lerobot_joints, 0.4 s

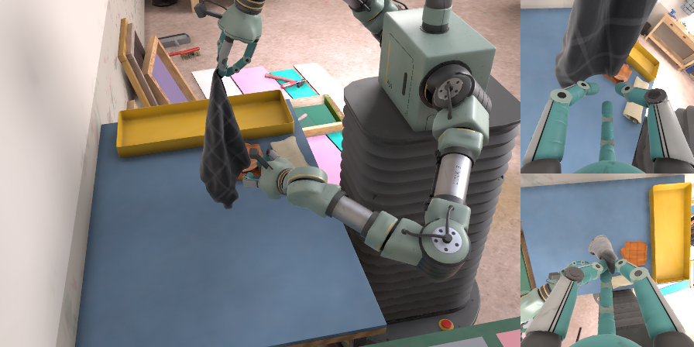R joints 134 -10 -107 53 -100 112 -33, 550 81 418, 38 -10 -92, -55 -82 -14, 0, tips 0 -7 148, 8 5 149, -6 1 148. L joints 49 60 -47 113 -87 54 -80, 500 153 167, 31 -85 -44, -35 -53 78, 28, tips 0 22 147, 19 -11 146, -19 -11 147. Torso joints 310. Base. Camera 619 1151 961, -10 -78 -62, -98 16 -5
{"right_j1.pos": 133.9, "right_j2.pos": -10.2, "right_j3.pos": -107.2, "right_j4.pos": 52.8, "right_j5.pos": -100.0, "right_j6.pos": 111.9, "right_j7.pos": -33.3, "right_grip.pos": 0, "right_thumb_x.pos": 0.0, "right_thumb_y.pos": -7.3, "right_thumb_z.pos": 147.7, "right_index_x.pos": 7.7, "right_index_y.pos": 4.9, "right_index_z.pos": 148.9, "right_middle_x.pos": -6.4, "right_middle_y.pos": 1.5, "right_middle_z.pos": 147.6, "left_j1.pos": 49.3, "left_j2.pos": 59.5, "left_j3.pos": -46.9, "left_j4.pos": 113.2, "left_j5.pos": -87.5, "left_j6.pos": 54.2, "left_j7.pos": -80.5, "left_grip.pos": 20, "left_thumb_x.pos": 0.0, "left_thumb_y.pos": 21.9, "left_thumb_z.pos": 146.7, "left_index_x.pos": 18.8, "left_index_y.pos": -11.0, "left_index_z.pos": 146.5, "left_middle_x.pos": -18.9, "left_middle_y.pos": -11.0, "left_middle_z.pos": 146.7, "t1.pos": 310.1, "forward.pos": 0.0, "left.pos": 0.0, "turn_left.pos": 0.0}

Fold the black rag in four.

{"right_j1.pos": 133.8, "right_j2.pos": -10.4, "right_j3.pos": -107.3, "right_j4.pos": 52.5, "right_j5.pos": -100.2, "right_j6.pos": 112.2, "right_j7.pos": -28.9, "right_grip.pos": 12, "right_thumb_x.pos": 0.0, "right_thumb_y.pos": 11.3, "right_thumb_z.pos": 136.9, "right_index_x.pos": -17.0, "right_index_y.pos": -10.2, "right_index_z.pos": 131.6, "right_middle_x.pos": 16.3, "right_middle_y.pos": -9.0, "right_middle_z.pos": 131.2, "left_j1.pos": 49.3, "left_j2.pos": 58.8, "left_j3.pos": -47.4, "left_j4.pos": 113.7, "left_j5.pos": -88.8, "left_j6.pos": 53.5, "left_j7.pos": -79.1, "left_grip.pos": 19, "left_thumb_x.pos": 0.0, "left_thumb_y.pos": 22.4, "left_thumb_z.pos": 147.0, "left_index_x.pos": 19.0, "left_index_y.pos": -10.6, "left_index_z.pos": 146.8, "left_middle_x.pos": -19.2, "left_middle_y.pos": -11.3, "left_middle_z.pos": 146.8, "t1.pos": 310.1, "forward.pos": 0.1, "left.pos": 0.0, "turn_left.pos": 0.0}
